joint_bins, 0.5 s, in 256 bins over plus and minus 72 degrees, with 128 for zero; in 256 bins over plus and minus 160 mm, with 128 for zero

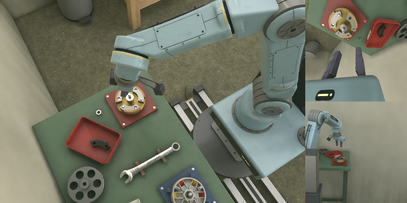R joints 38 14 14 101 -21 65 -5, 489 -211 989, 17 -7 -98, 58 82 4, 38. Torso joints 380. Camera 590 115 1692, -20 -34 -92, -86 51 1

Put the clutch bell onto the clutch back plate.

132 129 150 125 119 107 63 134 128
